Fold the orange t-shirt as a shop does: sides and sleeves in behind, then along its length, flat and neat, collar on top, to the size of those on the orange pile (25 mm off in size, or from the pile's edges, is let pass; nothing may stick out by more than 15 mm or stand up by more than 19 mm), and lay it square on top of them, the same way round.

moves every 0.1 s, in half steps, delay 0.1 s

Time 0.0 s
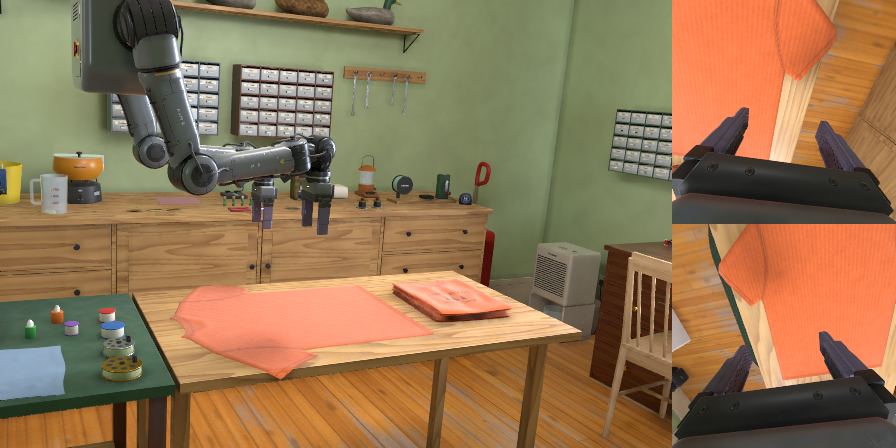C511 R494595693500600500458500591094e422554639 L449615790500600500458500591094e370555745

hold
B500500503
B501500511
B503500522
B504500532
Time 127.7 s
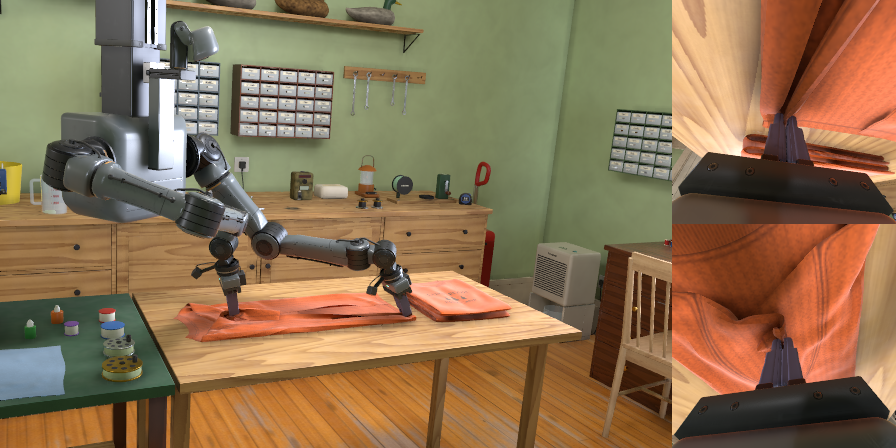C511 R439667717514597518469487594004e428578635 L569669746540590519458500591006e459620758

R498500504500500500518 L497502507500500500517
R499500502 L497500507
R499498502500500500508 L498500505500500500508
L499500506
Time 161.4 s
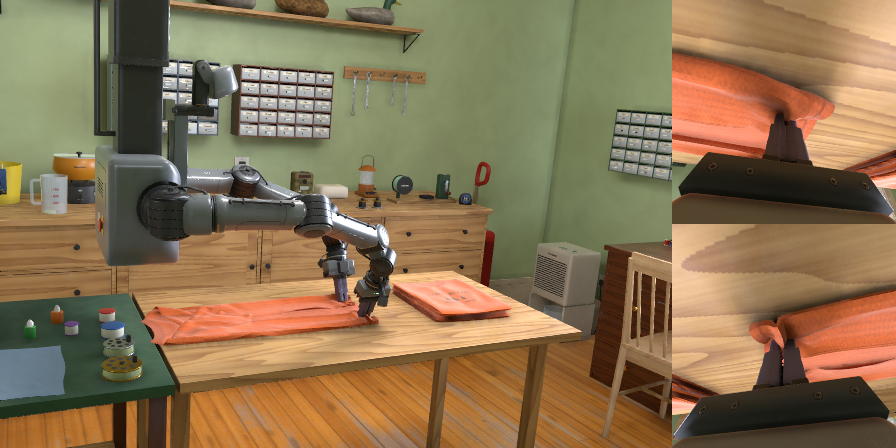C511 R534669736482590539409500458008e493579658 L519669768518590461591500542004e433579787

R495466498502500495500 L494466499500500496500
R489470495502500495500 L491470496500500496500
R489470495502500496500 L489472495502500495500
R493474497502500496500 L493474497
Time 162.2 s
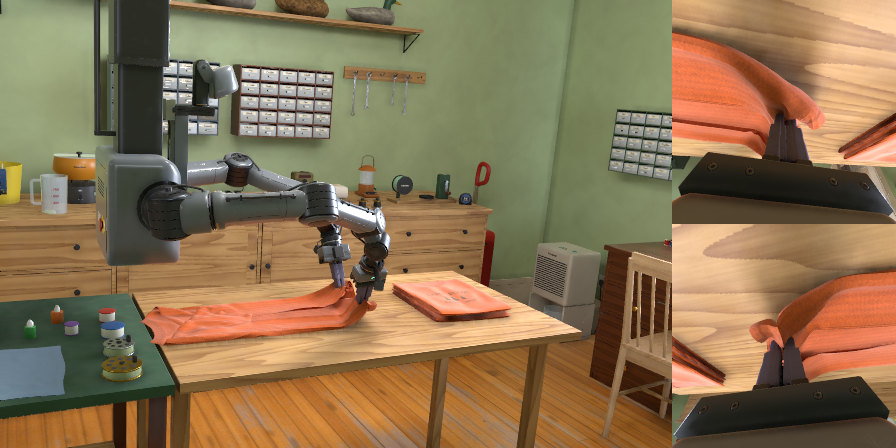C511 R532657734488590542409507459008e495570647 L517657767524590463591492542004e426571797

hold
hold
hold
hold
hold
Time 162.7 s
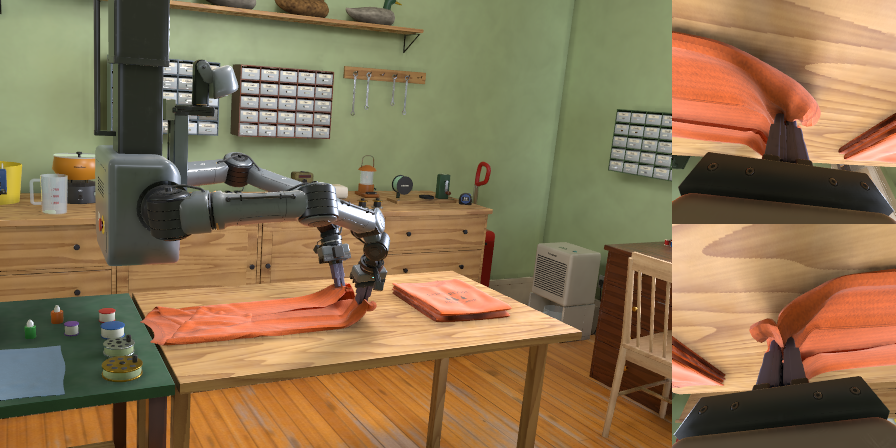C511 R532657734488590542409507458008e495570647 L517657767524590463591493542004e426571797

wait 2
R496486498503498497500 L496488498502500496500
R495472496505498494500 L495474498502498495500
R492464494504500491500 L491464496503498493500
R489460495503500493500 L487460494504500491500
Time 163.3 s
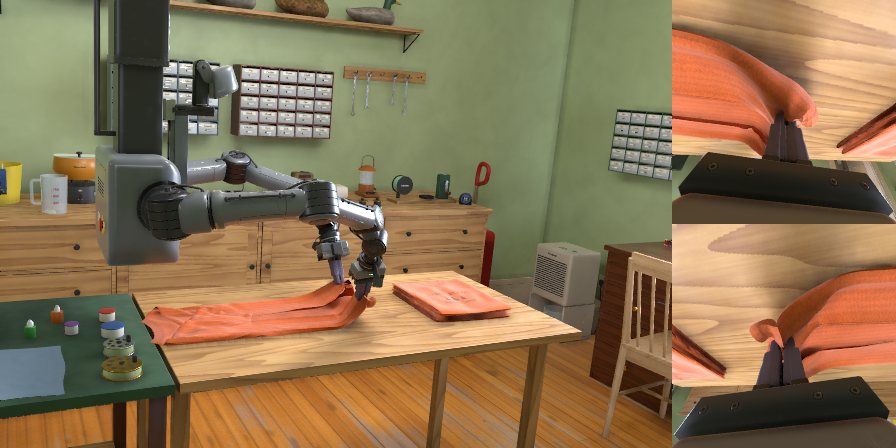C511 R531653734491589544410511458008e496568644 L516653767527590465590489542004e424570799

R485456493504500491500e499466464 L485456495504500491500e471468524
R482454492504500491500 L482454492504500491500
R479454488504500491500 L479456488505500489500
R473458486505500489500 L473460488505502489500
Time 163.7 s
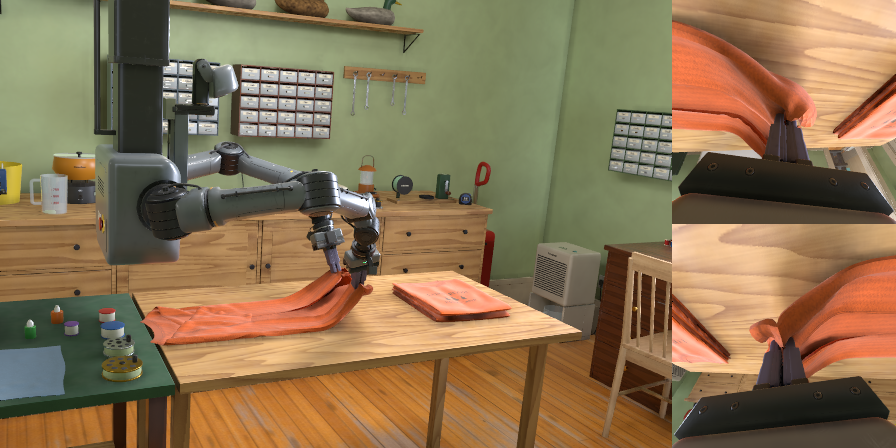C511 R528643732497589546411519459008e496561636 L512643765534588468589481542004e418564804

R467462485505500489500 L467464485505502489500
R465466484505500489500 L465466484505500489500
R465470484507500490500 L467470485504500491500
R468476483506498492500 L469474486504500491500
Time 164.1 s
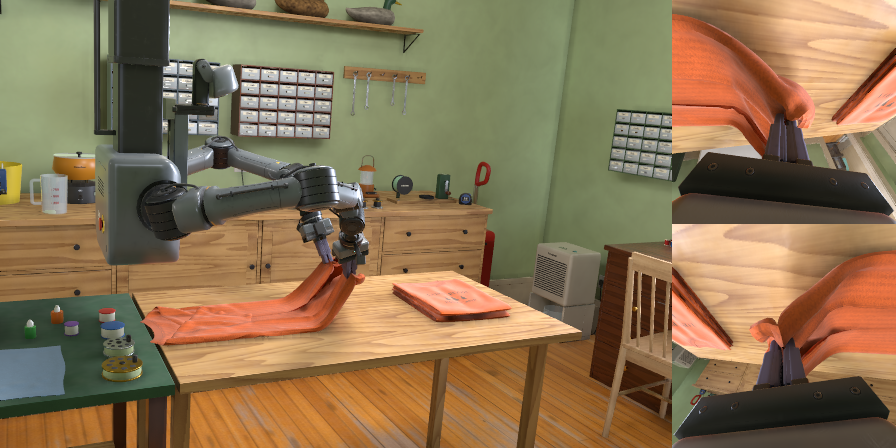C511 R520635729505586550413528460008e495557626 L505635762541586471587472541004e410560810

R472478485503498493500 L471480487503500493500
R476482489503500493500 L476484489502500495500
R486492496e494488489 L487490494502500496500
R496498498e496490498 Le496492500
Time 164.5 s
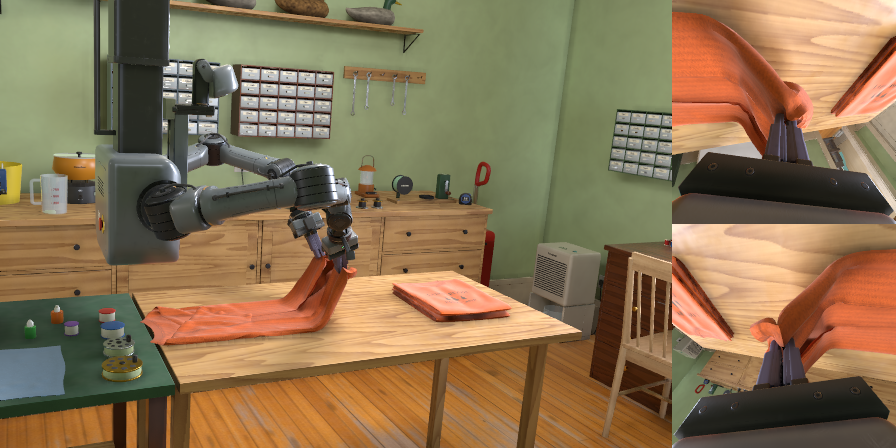C511 R514631726509584553415534460008e493555618 L499631759546585474585466540004e404558814

Re499498502 L500500500
hold
hold
hold
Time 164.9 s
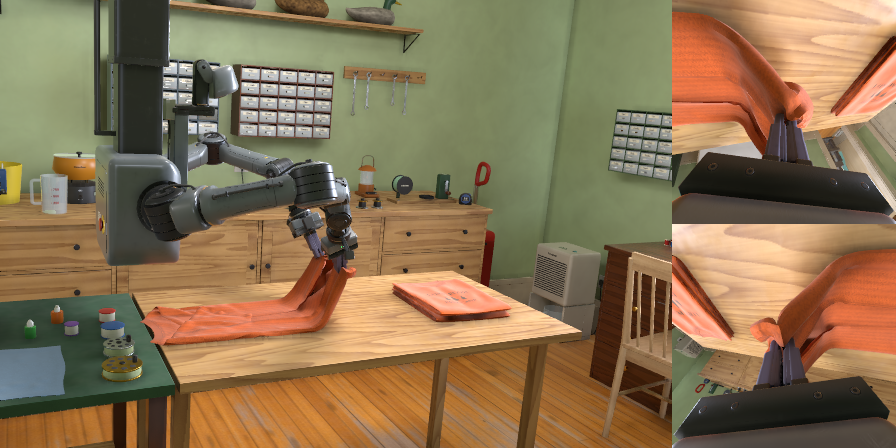C511 R514631726509584553415534460008e493554618 L499631759546585474585466540004e403557814

B499500500
B493500500
B483500500
B472500500
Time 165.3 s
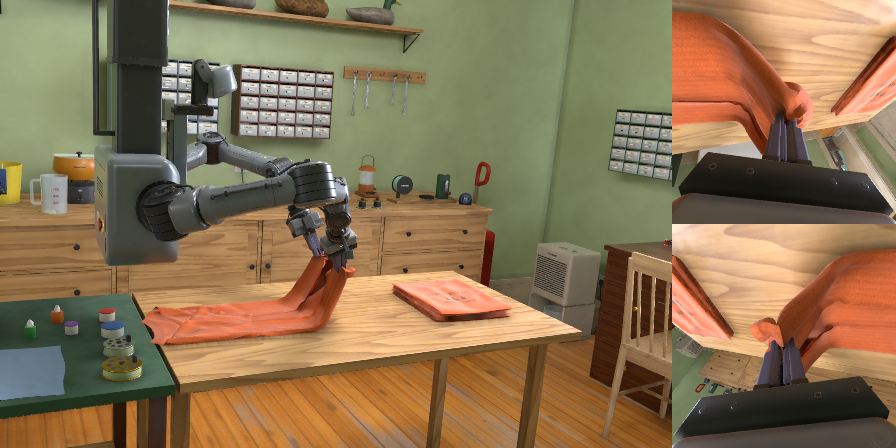C511 R513630725509584553415534460008e492554617 L498630759546585474585466540004e402557813

B462500500
B453500500
R498500499 B445499500
B440499500
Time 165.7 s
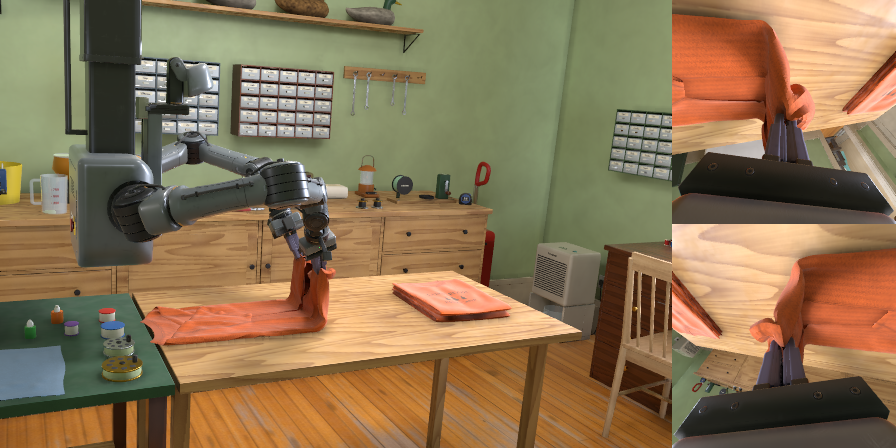C511 R496630717509584553415534460008e477554611 L481631751546585474585466540004e388557807

B437500501
B436500501
B436499500
B439499500
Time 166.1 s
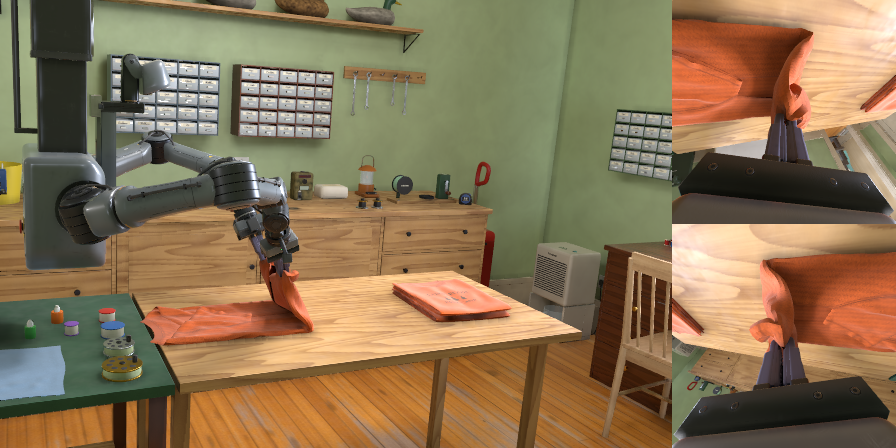C511 R470631706509584553415534460008e452554599 L455631739546585474585466540004e362557795

B444500500
B450500500
B458500500
B468500500
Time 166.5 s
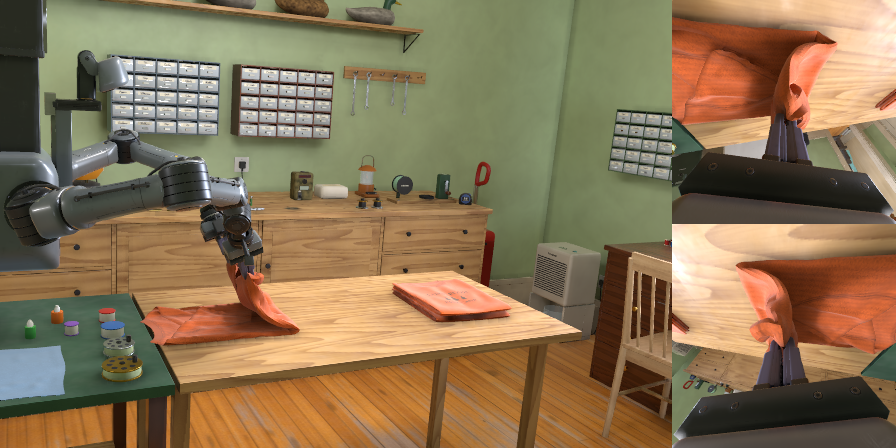C511 R448631695509584553415534460008e429554588 L432631729546585474585466540004e339557784

B479500500
B489500500
hold
hold
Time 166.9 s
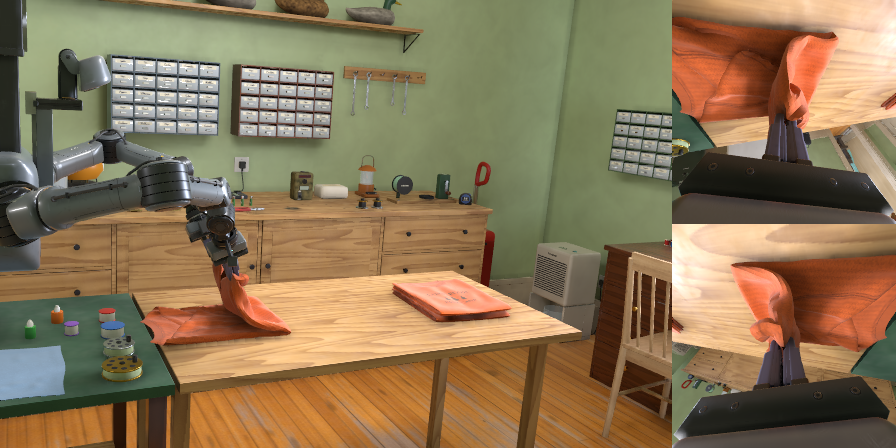C511 R441631692509584553415534460008e420554584 L425631725546585474585466540004e329557780

hold
hold
hold
hold
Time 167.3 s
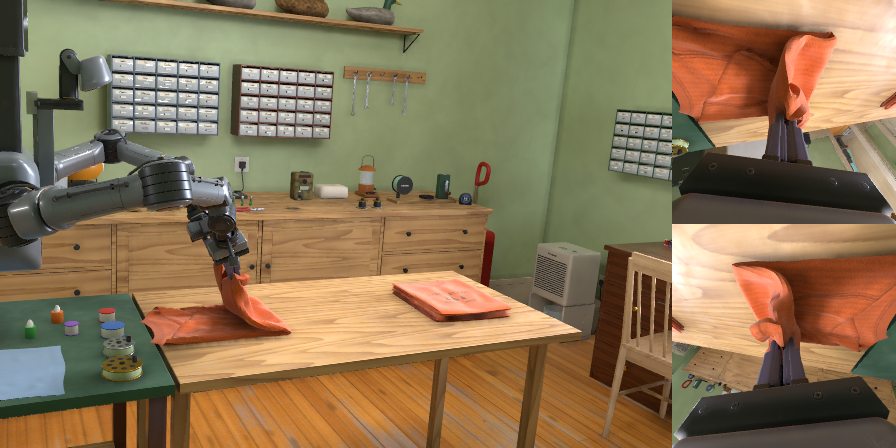C511 R441631692509584553415534460008e420554584 L426631725546585474585466540004e330557780

hold
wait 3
R493504497501500498500 L493504497501500498500
R485510493501502498500 L485510495502500496500
R480514491501502498500 L479514493502500496500
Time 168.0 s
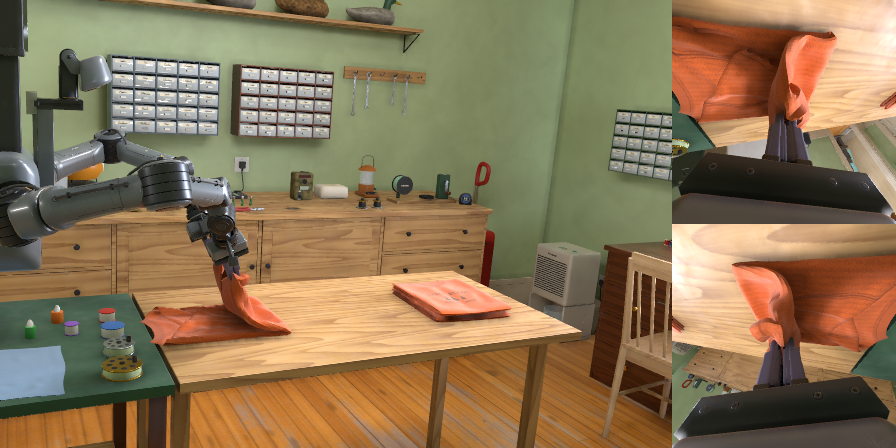C511 R441631692510584553415535460008e420554583 L425631725547585474585465540004e329557780

R479514493502500496500 L479514493502500496500
R477516492502500495500 L477516492502500496500
R476518489 L476518489502500496500
R475520488502500496500 L475520488502500496500
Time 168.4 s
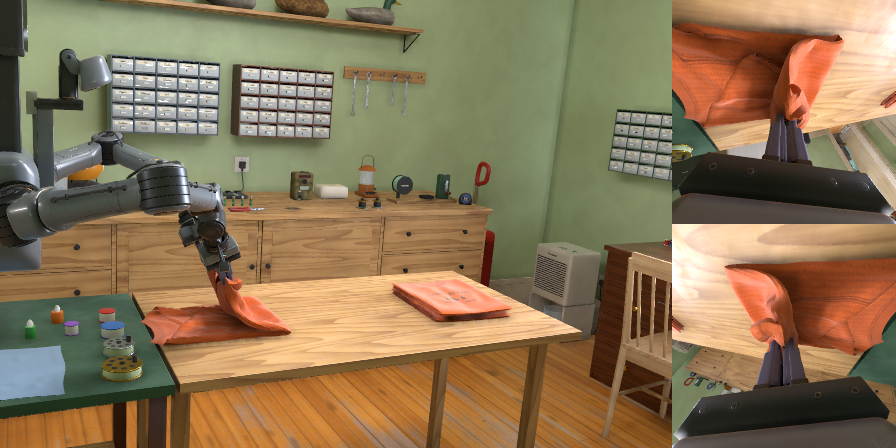C511 R436634690512583554416538461007e420556581 L420634724549583475584462539004e326559782

R475522488502500495500 L474522490502500496500
R475526488 L474526490502500496500
R475528488502500496500 L475528488502500496500
R476528489502500495500e501510494 L476530489502500496500
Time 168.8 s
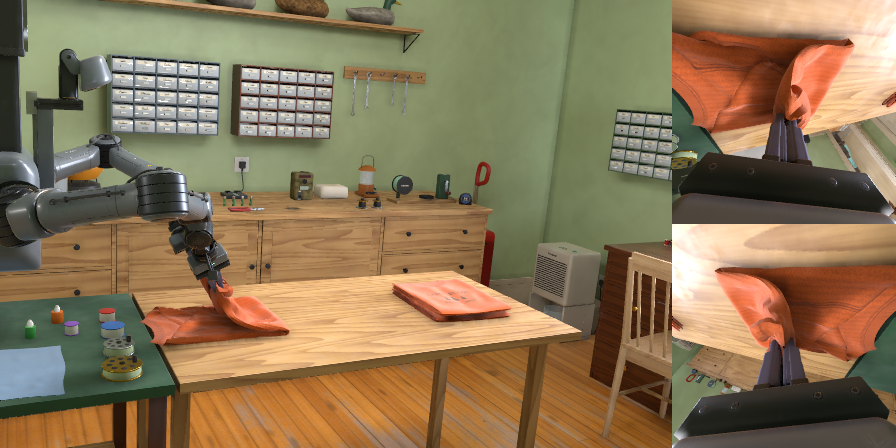C511 R430639687515582555417540462007e420559578 L415639721551582476583460539004e324562784

R478530490 L478530490502500495500
R480534491502500496500 L478532490e493512506
R480536491502500496500 L480534491502500496500
R480534491502500496500 L482534492502500496500
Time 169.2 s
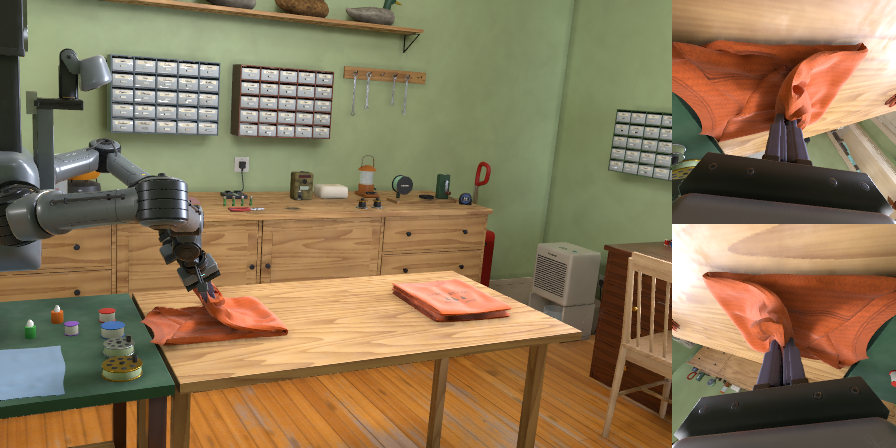C511 R425646685518581556418544463007e420562577 L409646719554581477582457538004e322566785

R482534492502500496500 L484536493502500496500
R484534493502500496500 L485534493
R485534493 L485534493501500498500
R487532494501500498500e503514503 L487532494
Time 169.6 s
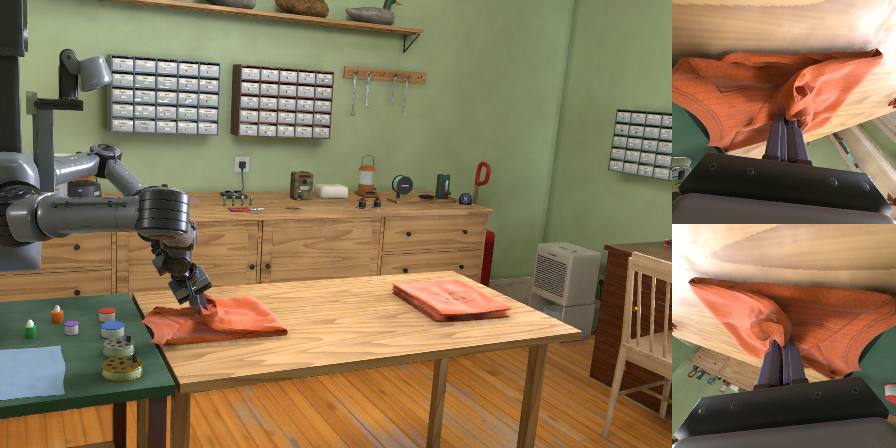C511 R421654683520580557419546463007e421567576 L406654717556580478581454538004e322571786

R489530495 L487530494501500498500
R489528495 L489526495
R490526493 L491524496501500498500
R491520496501500498500 L491522496
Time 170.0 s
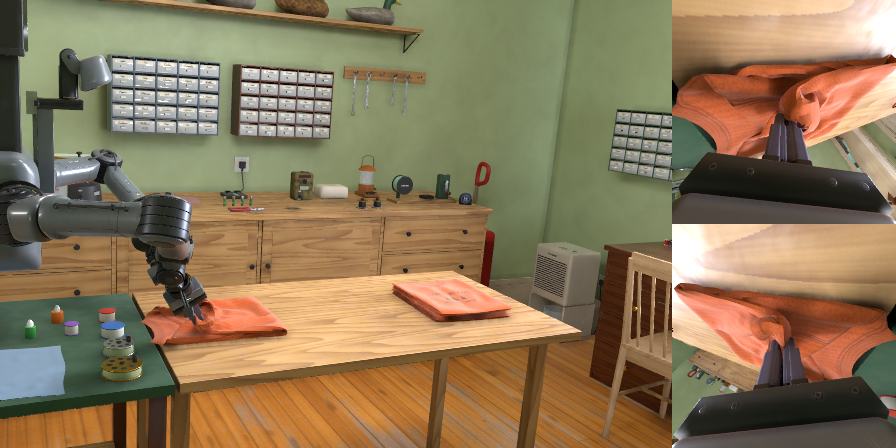C511 R419661682520579557420547463007e421571576 L403661716557580479580453537004e322575786

R493518497 L493520497
R496510498 Le503502499
hold
L500500500
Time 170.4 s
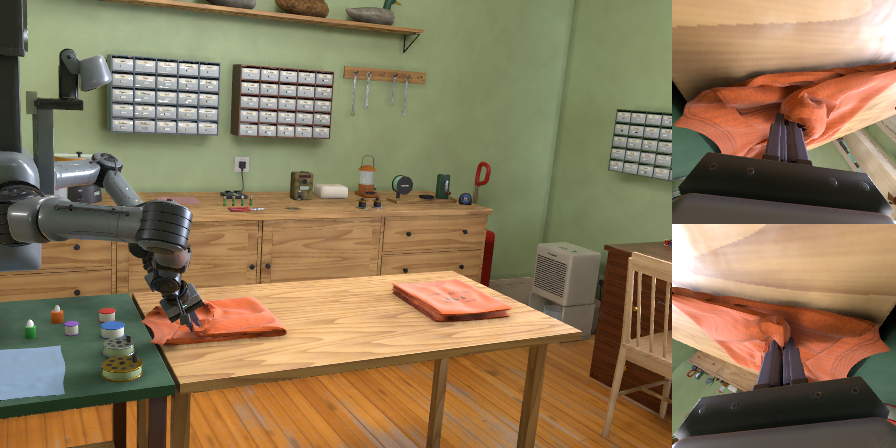C511 R417665681521579557420548463007e422574576 L402665715557579479580452537004e322577787

hold
hold
hold
R498500499 L498500499500500500505
R495502498500500500507 L495500498500500500510
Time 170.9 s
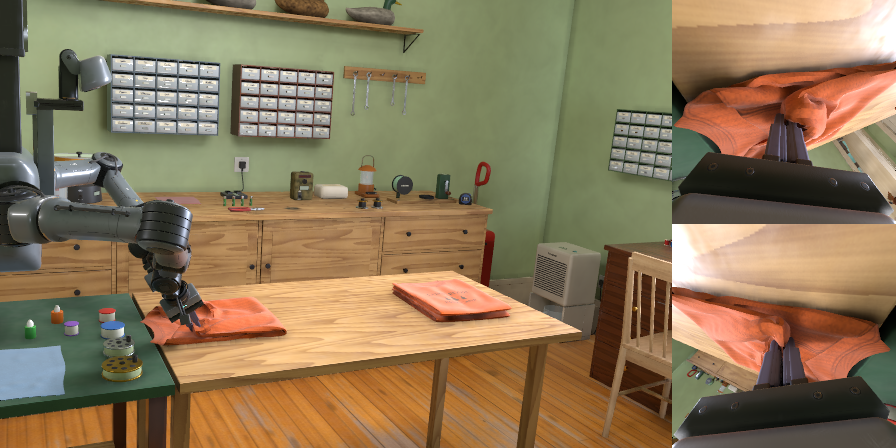C511 R417664681521579557420548463007e422574576 L402665715557579479580452537004e322577787

R493502497 L493500497
R493502497500500500514 L493502497500500500517
R493502497 L495502498
R495500498500500500507 L495502498501500498513
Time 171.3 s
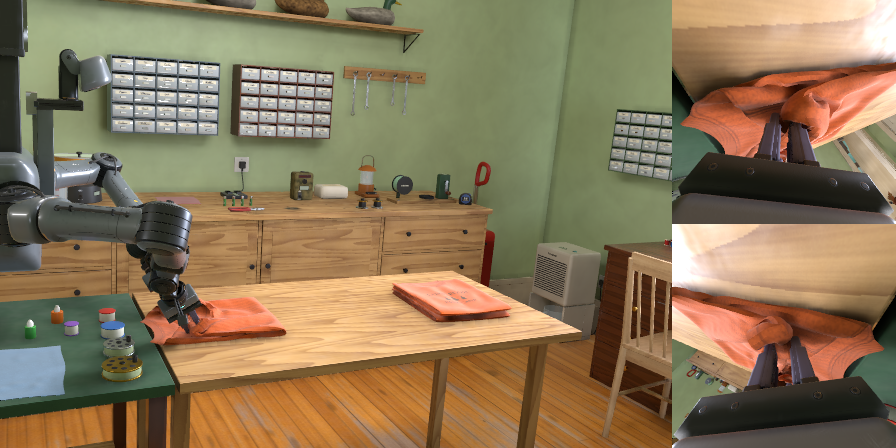C511 R416665680521579558420548463021e421574576 L400665714557579479580452537021e321578787

R495500498 L495500498
R495502498 L493500497499500502500
R489502495498500505500 L489502495498500505500
R484502493496500509500 L484504493496500509500
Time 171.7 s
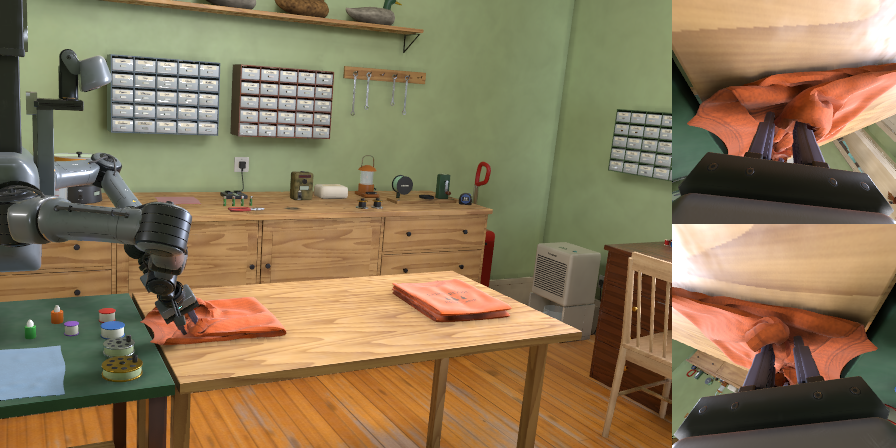C511 R414665680520579557420547463029e421575575 L399665714557579479580453537028e321578787

R482502492495500511500 L481504489495500511500
R480504491494498513500e500486504 L481502489495502511500
R480502491494498513500e500488504 L482502492494502513500
R482502492495500511500e501496503 L482502492495500511500
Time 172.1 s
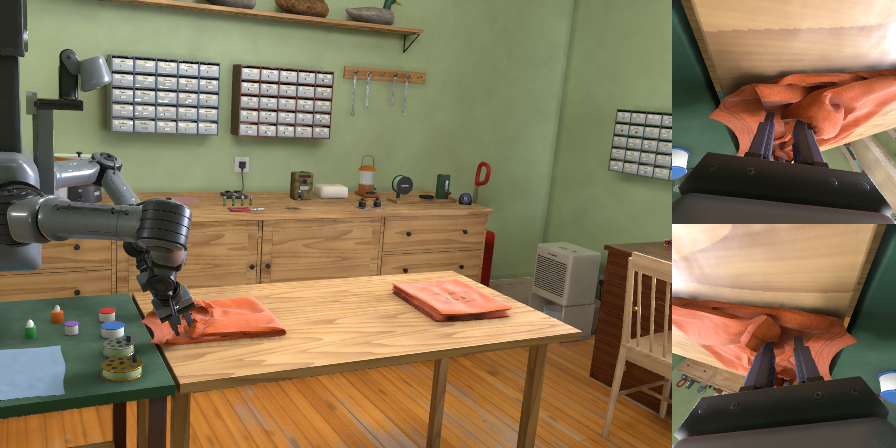C511 R410666678513583554416539461029e421573576 L394666711550583475584461538028e321577787

R480502491e500498500 L482502492497500507500
R480502491499500502500 L480502491
R480502491 L478502490
R480500491 L478500490
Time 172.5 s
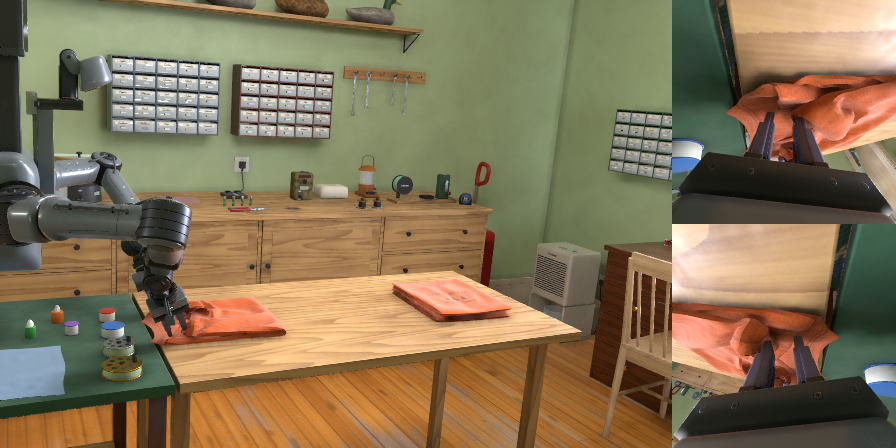C511 R406666676510584553415535460029e421572576 L390666710546585473585466539028e321577787

R481502489 L480502491
R483498490500500500496 L481498494500500500496e497496503
R495478491 L490478502e492480503
R509456495500500500492 L501456512500500500492e487472505
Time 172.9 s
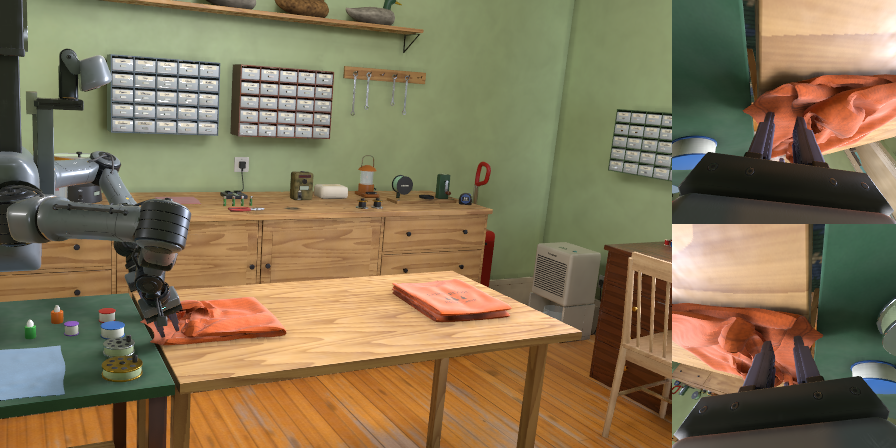C511 R402665674510584553415534460029e421573574 L386666708546585473585466539028e320577787

R515448496 L507448514e482468505
R518450495499500502497 L510450516500500500494e486466502
R531460499495500506500 L520460524499500508500
R547470504489500510500 L532470532497500516497
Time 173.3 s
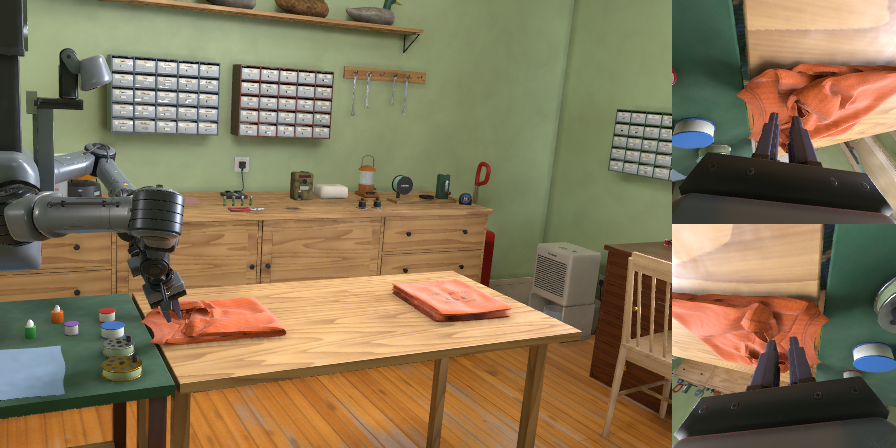C511 R405655672509585552414533460018e419566570 L387655711546585473586466539018e317570788

R556474508487500514500 L540472538496498518500
R554476507487500514495 L542474539498498519500
R552474506489502515500 L538476537498500519500
R551476503489502515500e500474529 L536476536498500519495
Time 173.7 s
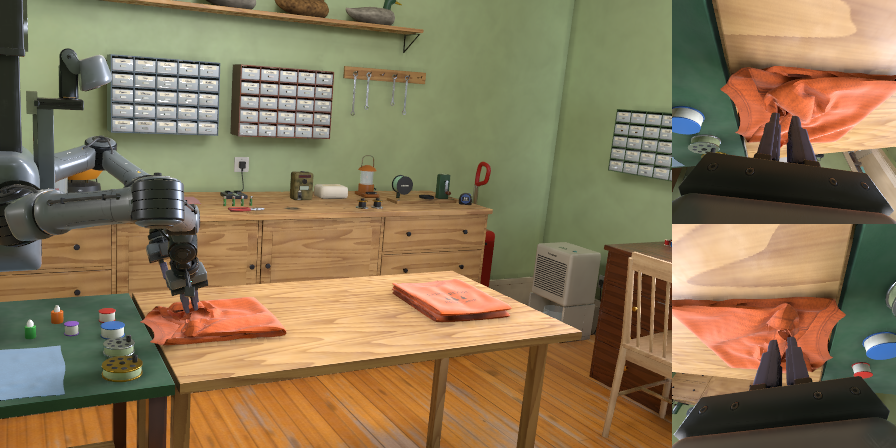C511 R417649674500590544412521458013e419561573 L396649720534590472589480541015e319564787

R553476504487500514500 L538474537498498519500
R555474505487500514497 L540474538496498518500e531474479
R554474507487502514500 L538474537496500518500
R549478504488502512500 L535476534499500517500
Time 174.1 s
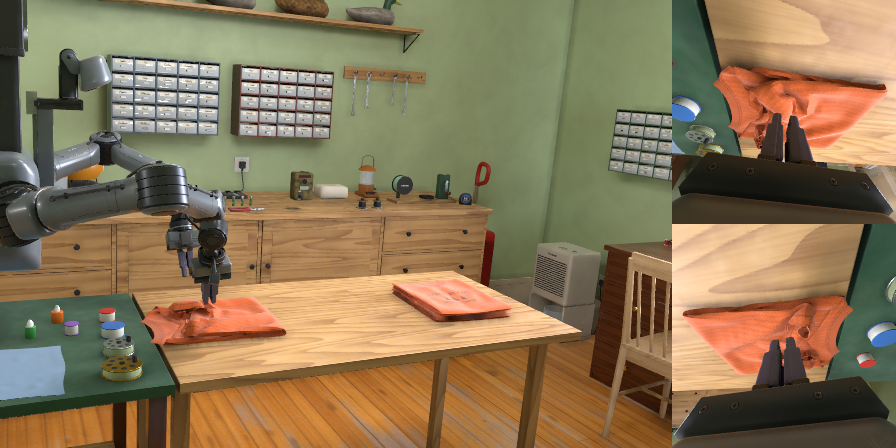C511 R429643675490593535410506458009e419555579 L404643728521593469591494542010e324559783

R530486502492500507500 L521486521
L506496507501500503503
hold
hold
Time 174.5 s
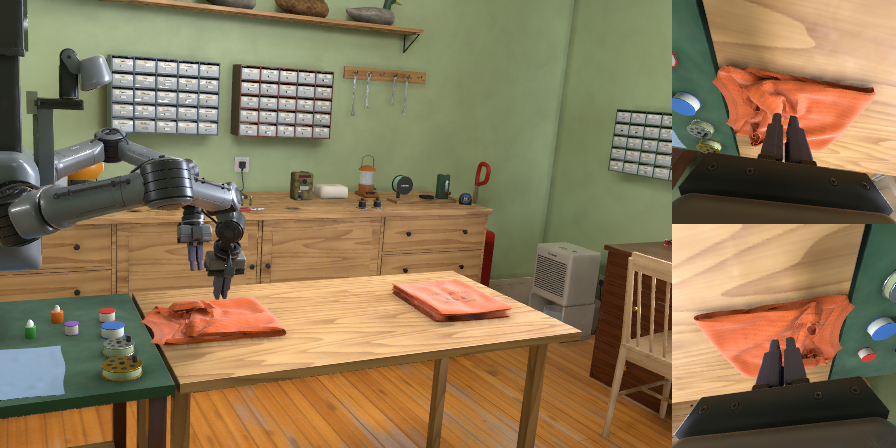C511 R434641675485594531410500457009e420553585 L408640732515594469591499542010e329557780

hold
L503500499500500500503
L500500500500500500496
hold
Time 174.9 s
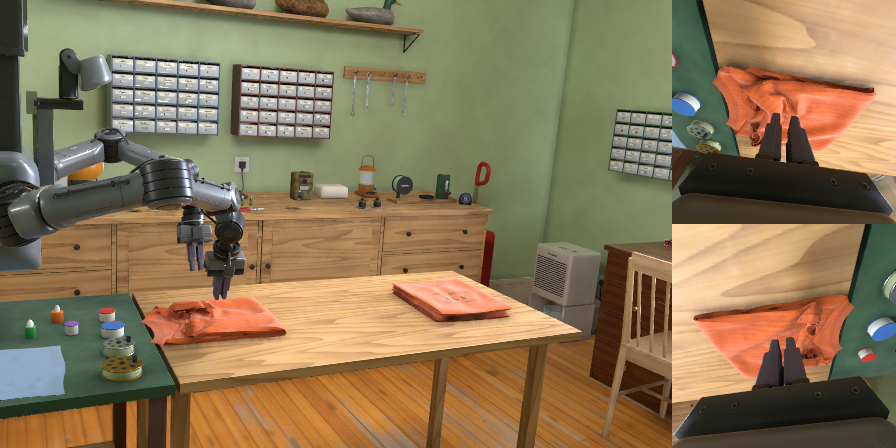C511 R434641675486594531409500458009e420553585 L408640732515594469591499542013e330556780

L500500500
hold
hold
R498514510497500501500 L501510487
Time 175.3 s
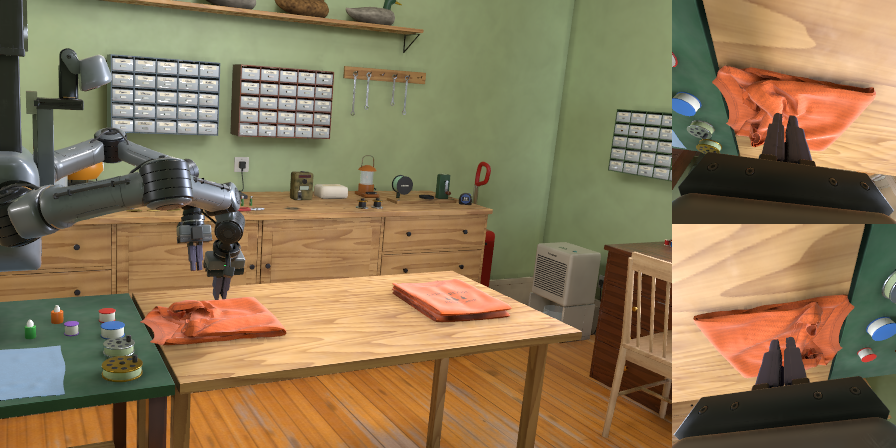C511 R434641675486594531409500458009e420553585 L408640732515594469591499542008e330557780

R498530519493500501500 L503518475502500501500
R496534523493500501500 L505520469504500502500
R496532523493500501500 L505518469504500502500
R496534523493500501500 L503518469503500503500
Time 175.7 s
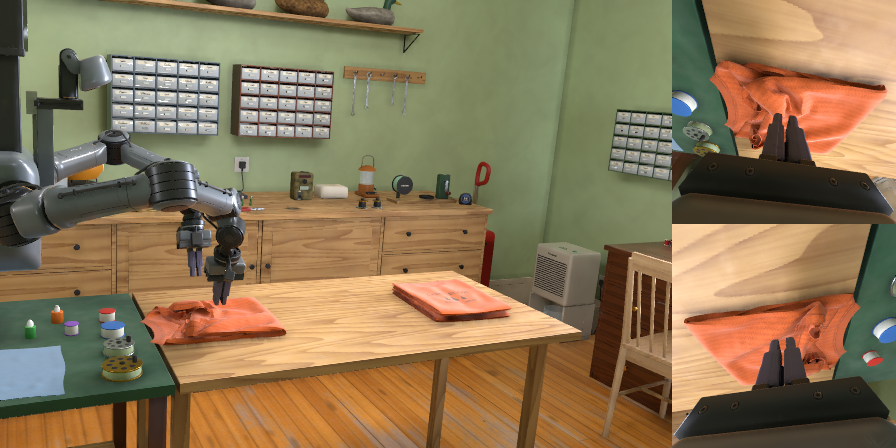C511 R434646679485595527409498458009e421555592 L409644726514595471591499542008e333558778

R496534523494500499500 L502518470504500502503
R496532523492500499500 L504520471504498502503
R496534523491500500500 L505520469502500501503
R496534523493500501500 L505518469502500501503
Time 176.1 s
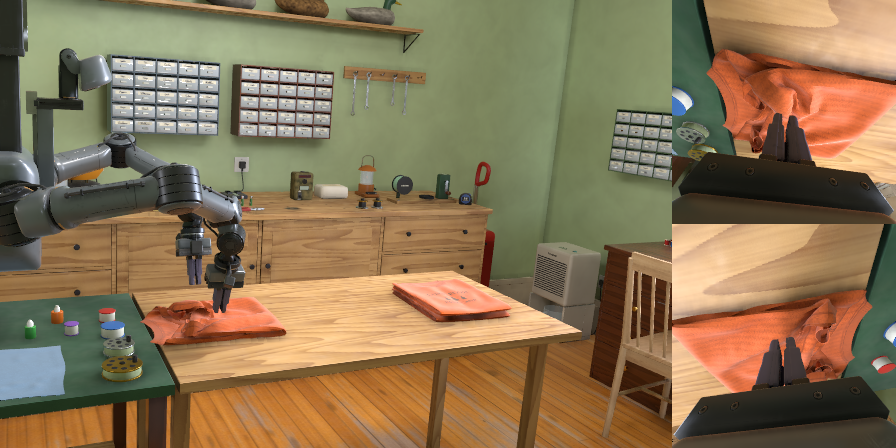C511 R433654685485597521410495458009e422558602 L410648720512596473591500542008e338559774

R497534521493500501500 L504518471504500502503
R499534513 L502520470504500502496
R499536502e501514513 L504520471504500502500e523502478
R501534498 L505520469504500502500e523498478
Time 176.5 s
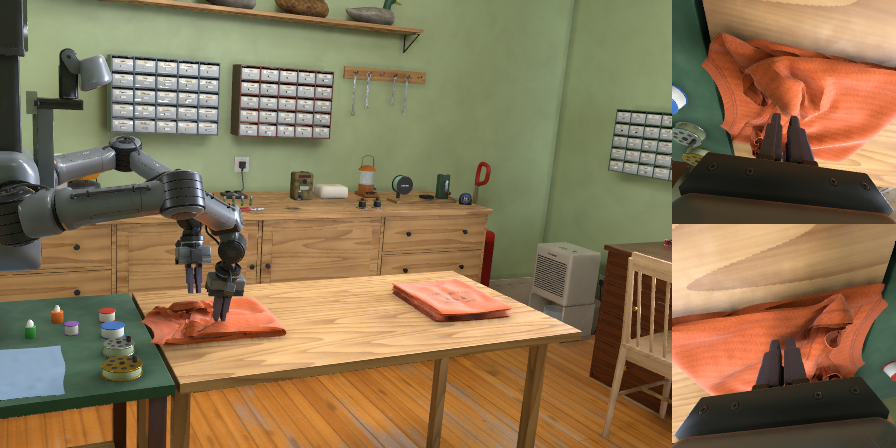C511 R432662688484597517410492458009e422563610 L411653713511596476591500542012e344561771

R500532500501500498497 L504518471
R500524500 L501520483502500501500
R499514502 L498520495
R500508500500500500507 L497520497
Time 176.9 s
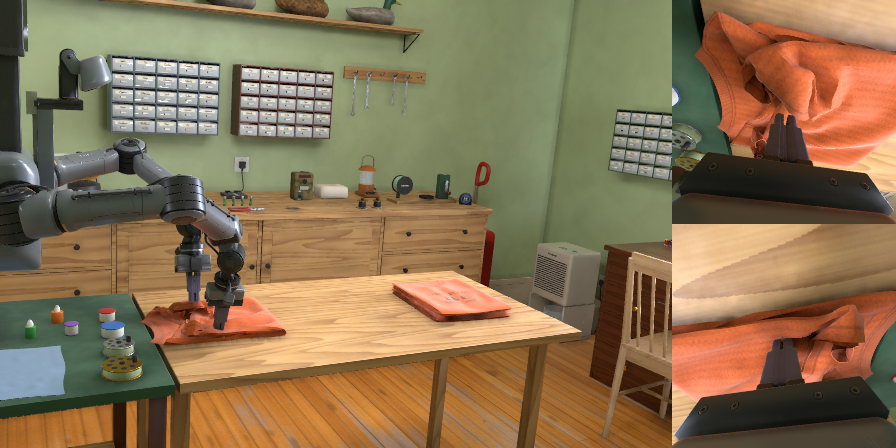C511 R432668688484597517410493458002e422566612 L411657708511597477591500542004e348562766

R498508499500500500517 L497520497
R495506498 L498520499
R491502496500500500522 L498520499
R489500495 L498522499
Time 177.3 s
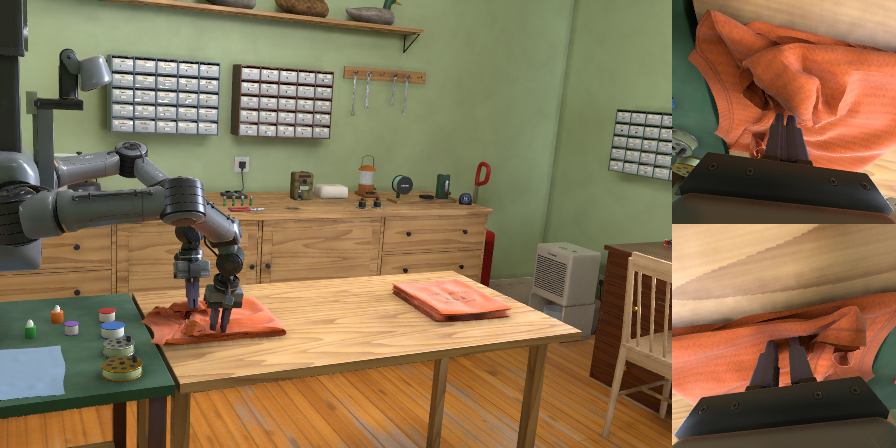C511 R432669688485597517410493458025e422567612 L411661708511597477591500542004e349565766

R490500493500500500510 L499522497
R489500495 L499520497
R489500495500500500510 L496518498
R489500495 L490512498
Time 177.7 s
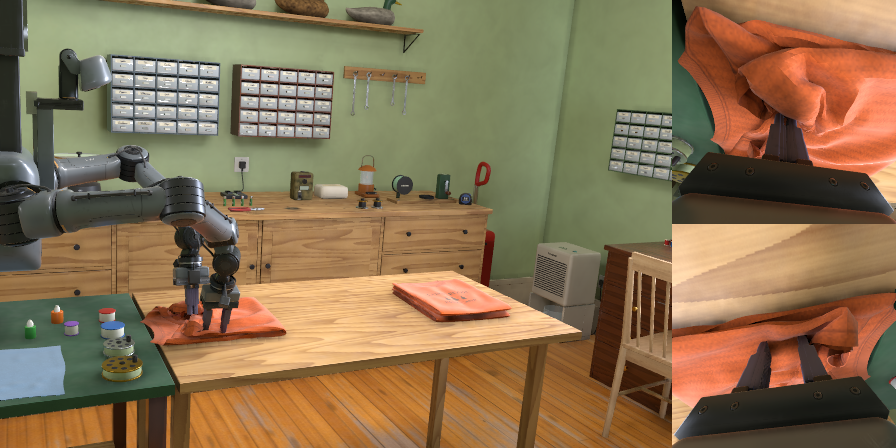C511 R429669687485597517410493458046e422566610 L411666707511597477591500542004e350568766

R489500495499500502511 L483506494
R489500495 L481504494
R491500496500500500510 L481504494
R489500495 L481504494
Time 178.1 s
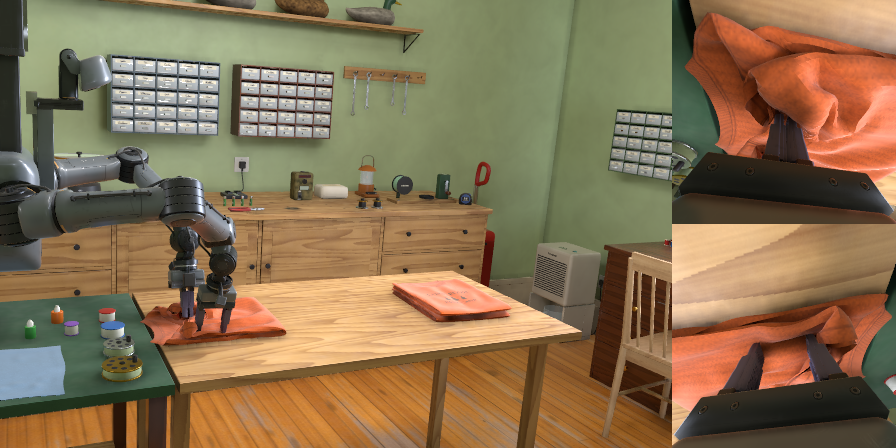C511 R427669686484597517410493458067e423566609 L407668706511597477591500542004e349569767

R489500495500500500510 L478504495
R489500495 L478502495
R489500495500500500511 L477502492e497494503
R489500495 L477502492
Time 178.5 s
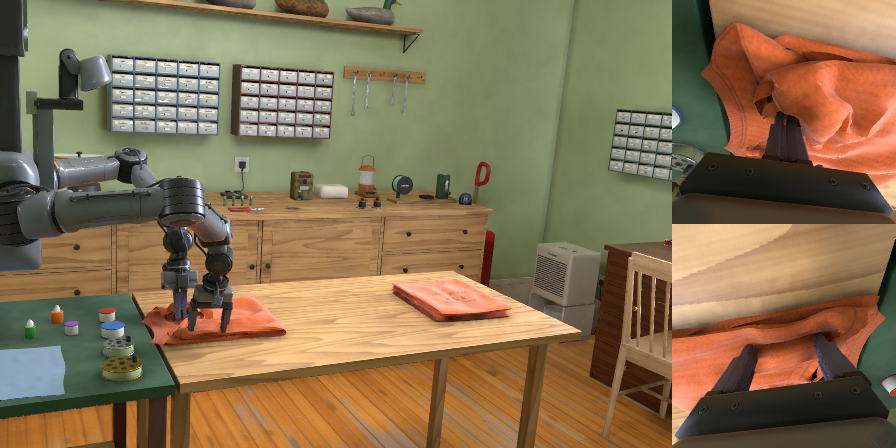C511 R425669684484597517410493458086e423566607 L402668705511597477591500542004e348570769

R491500496 L477502492
R491496496504500491500 L475502493
R493492497507500484500 L475500493
R495492498509500480500 L475500491
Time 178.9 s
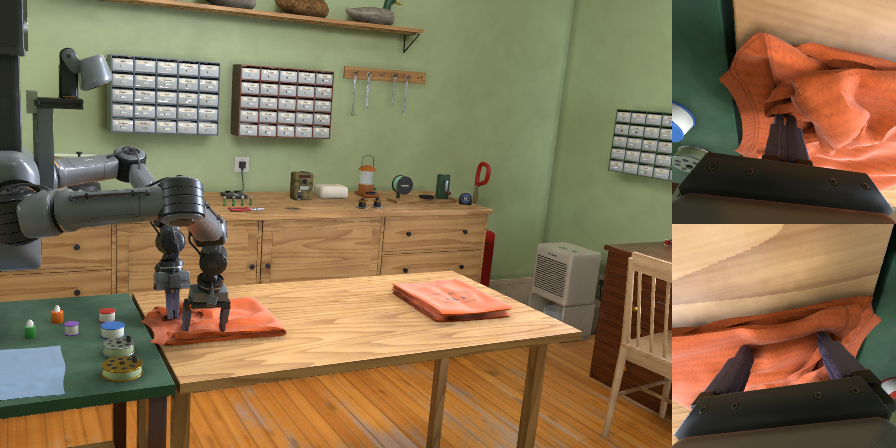C511 R423668684489598519409498458091e423565605 L397669703511597477591500542004e346569770

R498490499510500478500 L477502492
R498490499510500478500 L478502495
R495492498509500480500e498488486 L476502494
R487496494 L475500491
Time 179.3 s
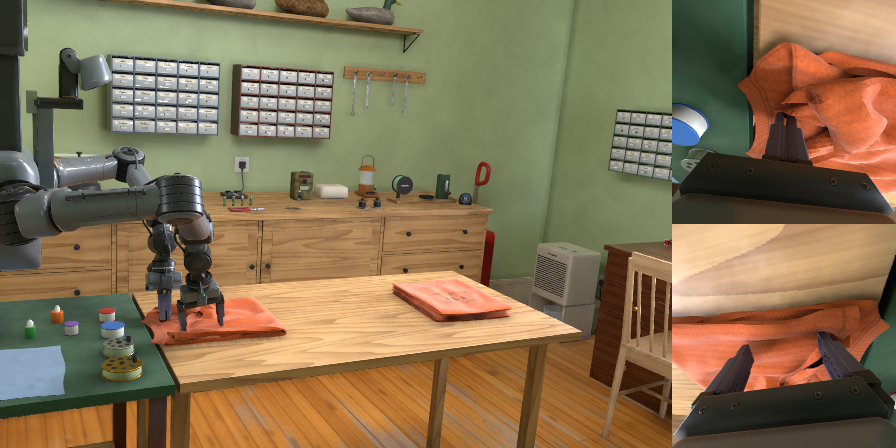C511 R422666683505596527410516459091e423564600 L392669702511597477591500542004e345570771

R480500491502500496500 L477498492
R476502489 L487482499
R475504488 L495468502e492474503
R475504488 L498460504
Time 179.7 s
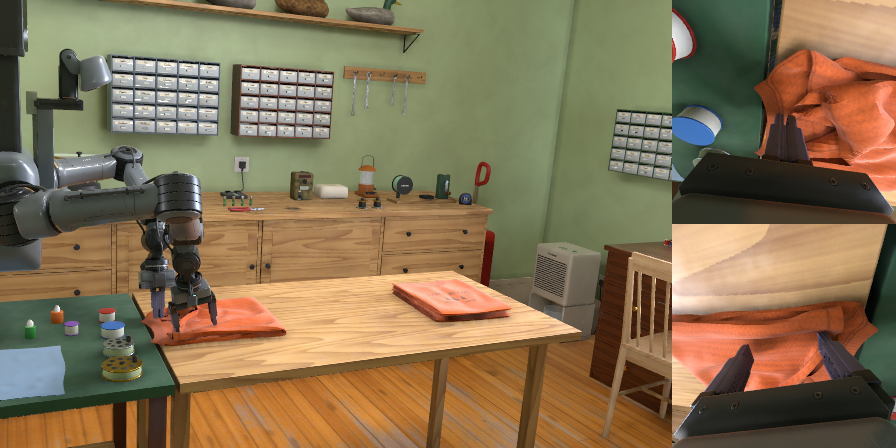C511 R417666681508596528411520459091e423563598 L388666701511597477591500542004e343569772

R475504487 L498460504
R475502488 L498460504
R476500489 L502462505
R485486493 L513470519498500499500
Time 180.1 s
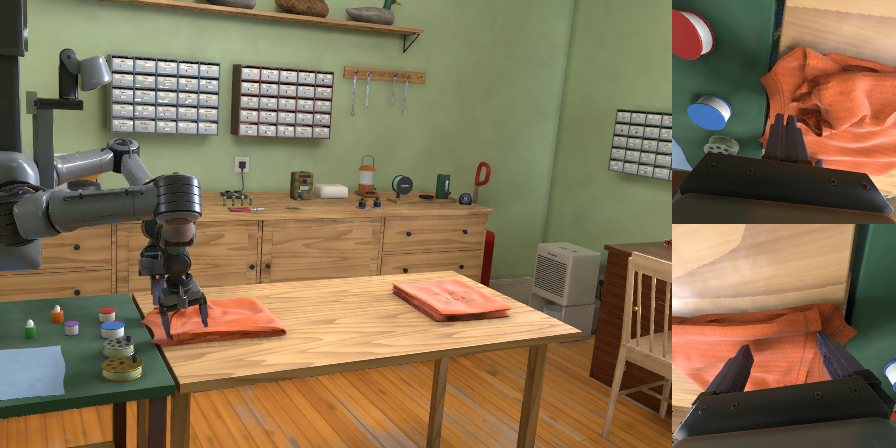C511 R412666679508596528411520459091e423563597 L388657701511597477591500542004e341563773

R496470498 L526478534
R502464501e494472493 L534480542496500498500
R500462500 L534480542496500500504
R500462500 L531482543496500498500
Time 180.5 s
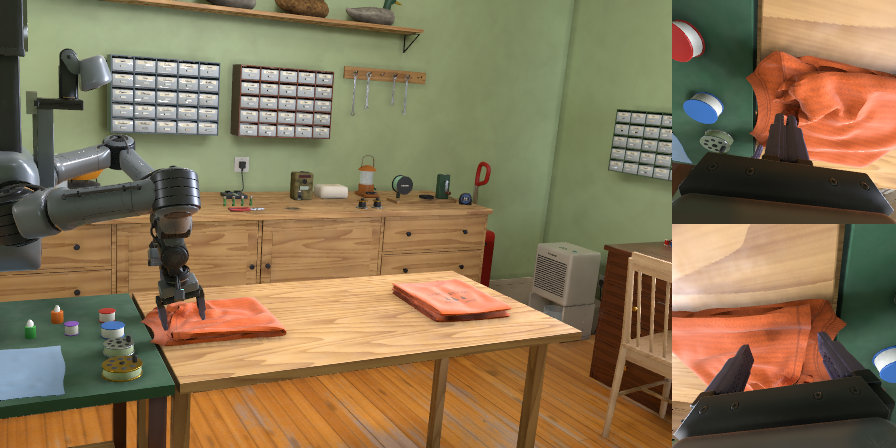C511 R411660678508596528411520459091e422559595 L394652709511596475591500542004e337561776

R503464499499500502483 L530482540496500498500e487488505
R519472498501500507500 L532482541
R535476496502500510467 L534480542496500498500
R544480496501500512500 L534480542
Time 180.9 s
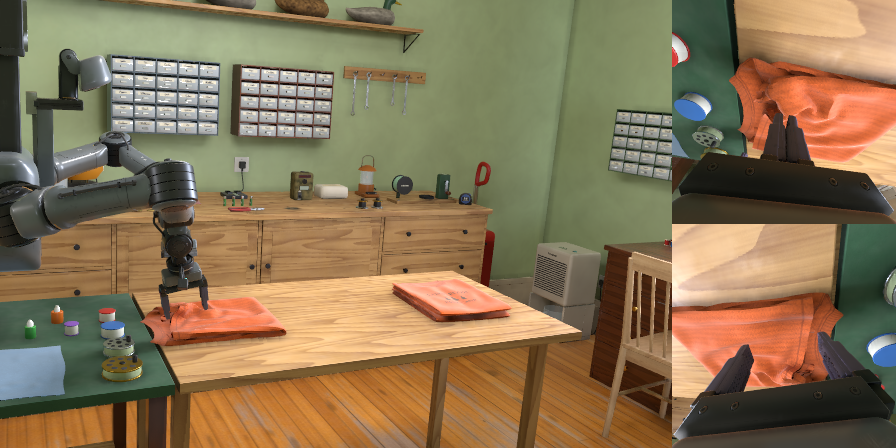C511 R414653677505596529410517459085e421555592 L400648718512595473591501542006e334559777

R542480495501498512463 L532480541497500497500
R542480495501498512500 L532482541
R542480495503500512475e496492485 L532482541496498498503
R544480496503500512500e497494488 L532482541
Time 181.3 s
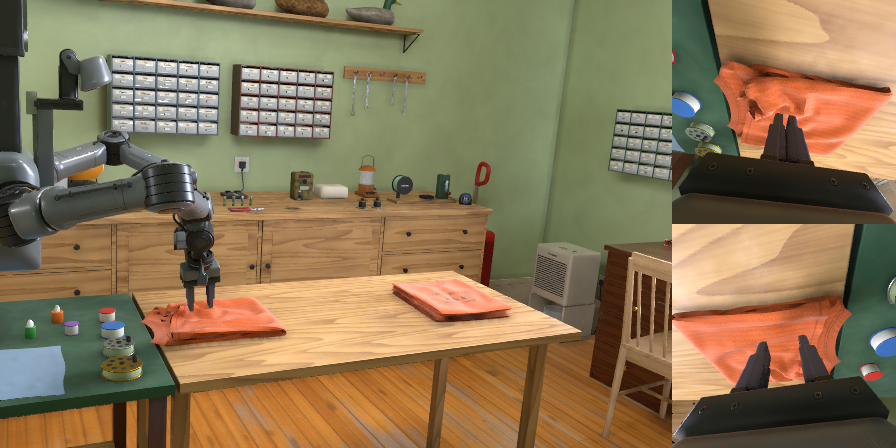C511 R423648676496595530410509458034e421555587 L408644727514595470591500542006e332558778

R544480496501498512482 L529482537498500499500
R542482495501498512500 L518490523498500499500
R539482496501500512500
R524488496
